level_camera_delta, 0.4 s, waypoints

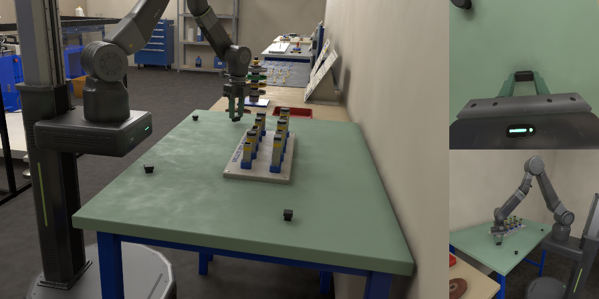R 58 393 1527, 0 100 0, 69 0 72, 39. Base. Camera 431, 1 33 94, 100 -3 0

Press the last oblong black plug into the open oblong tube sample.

R508442445500487500461 B500500500
